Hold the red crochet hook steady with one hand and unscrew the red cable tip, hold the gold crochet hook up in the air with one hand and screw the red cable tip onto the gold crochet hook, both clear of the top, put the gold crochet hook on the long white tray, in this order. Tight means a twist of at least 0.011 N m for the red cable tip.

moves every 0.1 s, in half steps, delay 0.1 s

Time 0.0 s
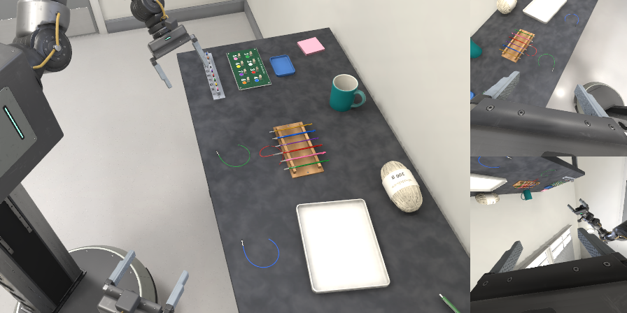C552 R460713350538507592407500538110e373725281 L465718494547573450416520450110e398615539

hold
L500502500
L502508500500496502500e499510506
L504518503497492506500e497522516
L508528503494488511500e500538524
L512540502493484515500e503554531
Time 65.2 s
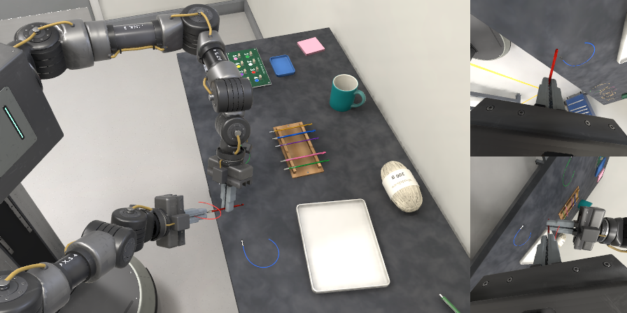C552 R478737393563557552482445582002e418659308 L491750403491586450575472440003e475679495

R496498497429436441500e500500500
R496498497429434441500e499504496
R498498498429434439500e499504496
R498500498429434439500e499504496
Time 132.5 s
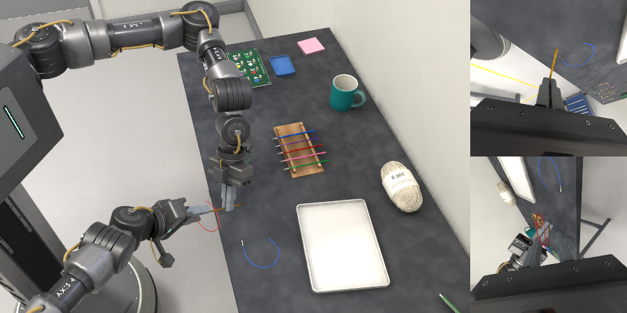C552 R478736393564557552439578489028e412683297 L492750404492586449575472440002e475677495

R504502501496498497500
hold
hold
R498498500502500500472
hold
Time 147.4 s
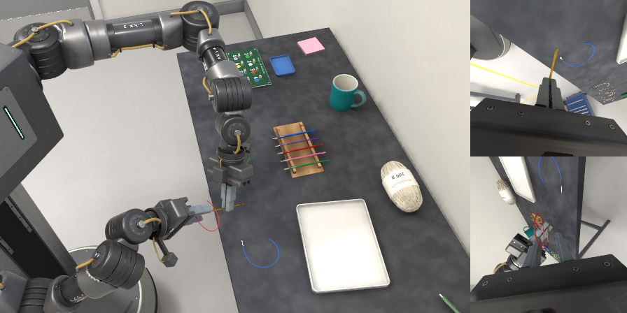C552 R479737394564557552439579488028e393739337 L492750404492586449575472440002e475678495

hold
R497496495496498497500
R490488490493494495500e506490477
R479480482488488490500e510482453
R472474475482482485500e513476435
R470472472477480482500e515470424
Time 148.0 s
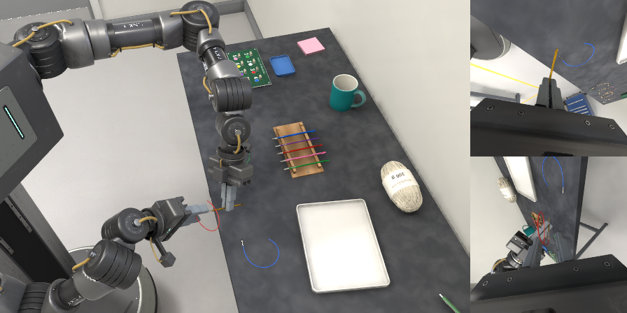C552 R476734391564557552445581479028e394736328 L492750404492586449575472440002e475677495

R472474475475478479500e516460418
R478482484466468472500e518450410
R489492492448452459500e515452424
R496498497436440446500e511462449
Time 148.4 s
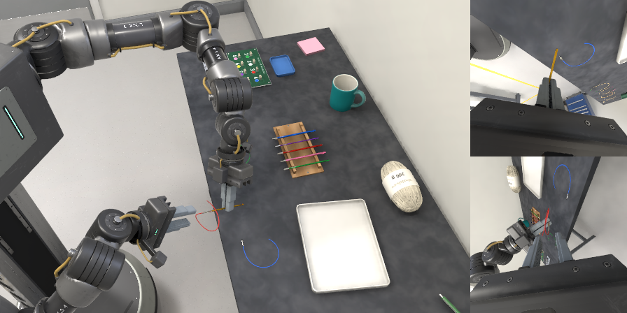C552 R471730387564557551462582457028e396729315 L492750404492586449575472440002e475678495

R500498500433436442500
R500500500433436442500
R500498500433438444500
R500500500431438443500
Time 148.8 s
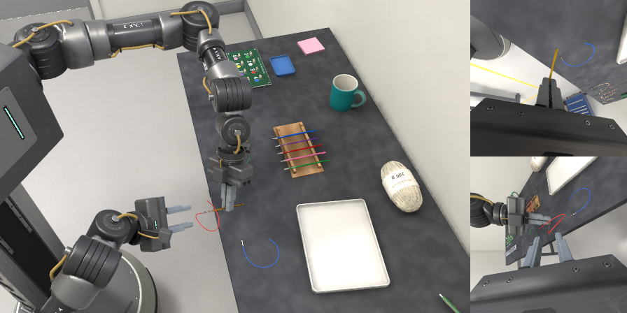C552 R471729387564557552519554418028e398723306 L492750404492586449575472440002e475678495

R500498500431438441500
R500500500431438441500
R498500500433438442500
R498498500433436442500
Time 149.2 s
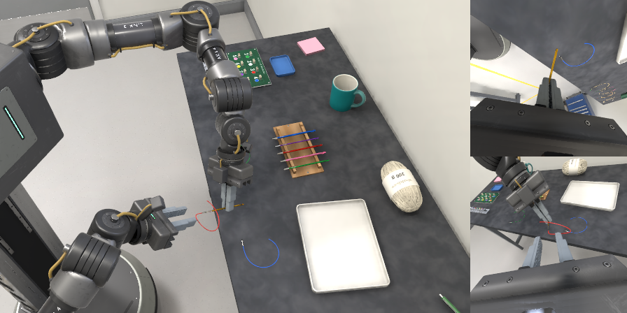C552 R471730387564557552566493426028e400717302 L492750404492586449575472440002e475678495

R500500500431438443500
R500500498431438443500
R500498500431436441500
R500498500433438442500
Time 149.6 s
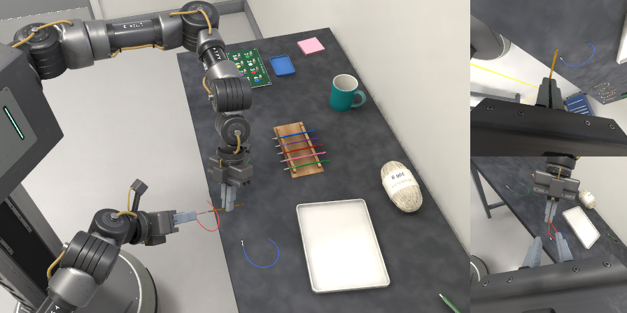C552 R471729387564557552575437478028e401711298 L492750404492586449575472440002e475678495

R498500500433438442500
R498500500431438441500
R498500500431438441500e509462485
R500498502431436441500
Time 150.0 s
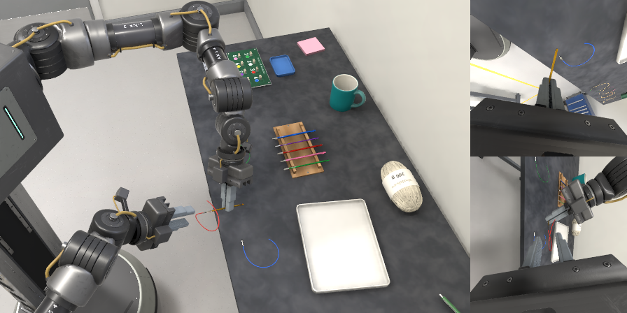C552 R470729387564557552531420551028e403703294 L492750404492586449575472440002e475678495

R500500500431436441500
R500500500433438442500
R498500500433438444500
R498500500431438443500
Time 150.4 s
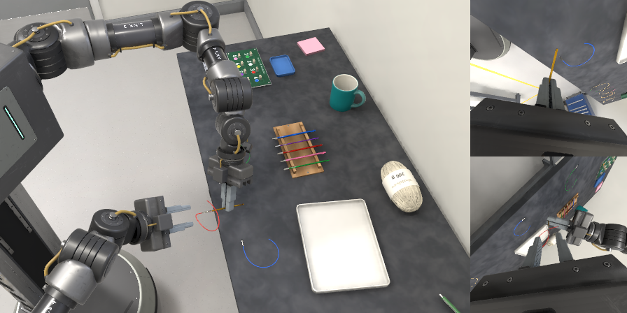C552 R470729387564557552478449583028e404698292 L492750404492586449575472440002e475678495

R500500500431436441500
R500500500433436442500
R500500498433438442500
R498500498431438441500e509458497
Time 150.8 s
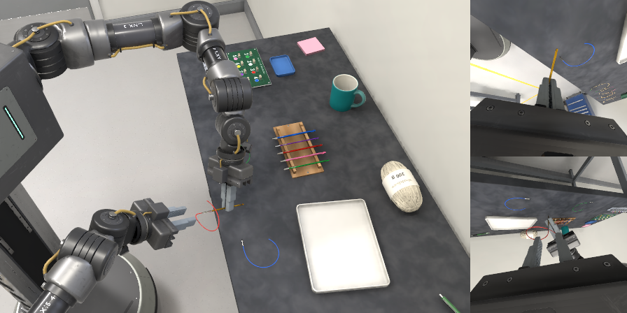C552 R470729387563557552428518567028e406689290 L492750404492586449575472440002e475678495

R498500500431438441500
R505504505442446451500
R516514515459462466500
R525522521470472474500
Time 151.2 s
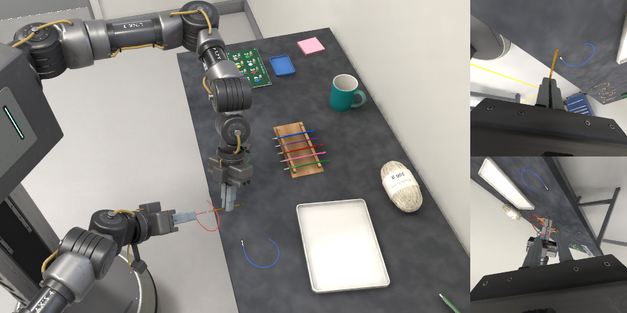C552 R471730388564557552427566517028e408683292 L491750404492586449575472440002e475677495

R528528525476476477500
R526526523479480482500
R521520518482484485500
R514512513488490490500
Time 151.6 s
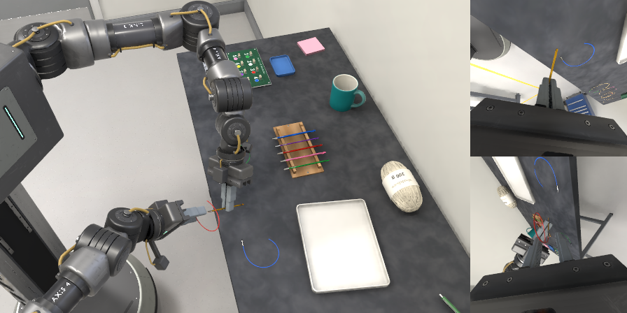C552 R476735392563557552436576495028e411684296 L492750404492586449575472440002e475677495

R507508507493494495500
hold
hold
R500500500500500498500
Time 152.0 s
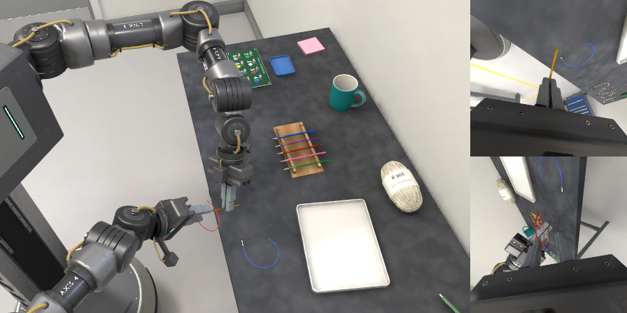C552 R479737394563557552440579486028e412684299 L492750404492586449575472440002e475677495

R500500500500500498472
R500500500500500500500
hold
hold
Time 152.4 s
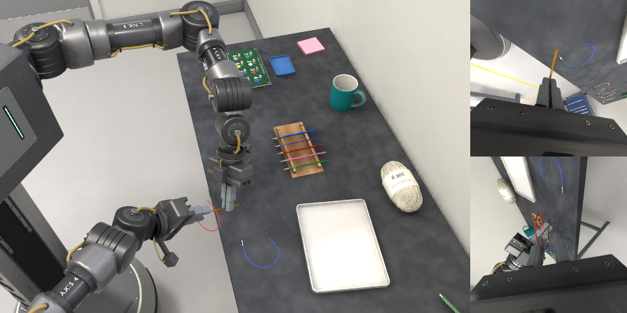C552 R479737394564557552441579486012e412684299 L492750404492586449575472440002e475677495

hold
hold
hold
hold
R498500500511508508500
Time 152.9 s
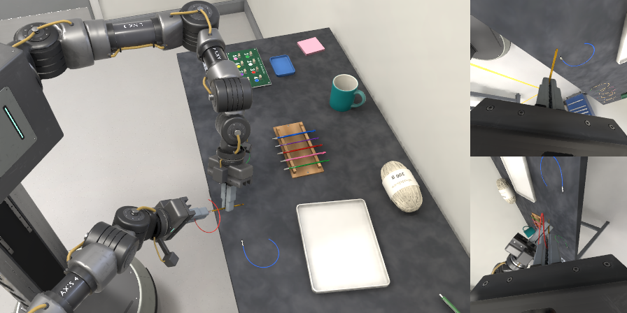C552 R479737394564557552440579486002e412684299 L492750404492586449575472440002e475677495

R498500500521520518500
R498500500535534531500
R500500500548544541500
R500500500560554551500
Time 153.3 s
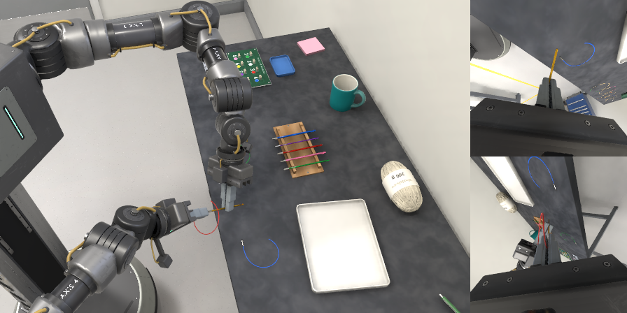C552 R479737394564557552428569513002e412687299 L491750404492586449575472440002e475677495

R500500500567560556500
R500498502569564559500
R500498502571564559500
R500498502573564559500
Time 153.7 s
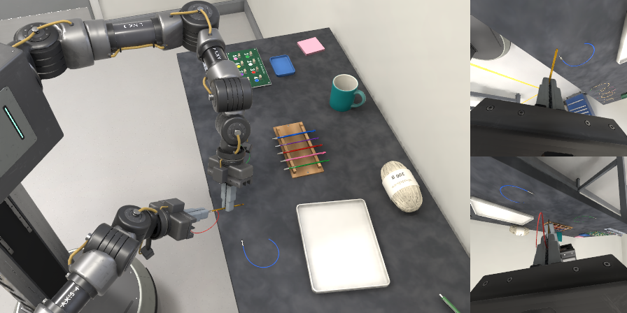C552 R479737394564558551429518568002e409698299 L492750404491586449575472440002e475677495

R500500500573566559500
R500498500571566561500
R500498500571564561500
R500500500571564559500
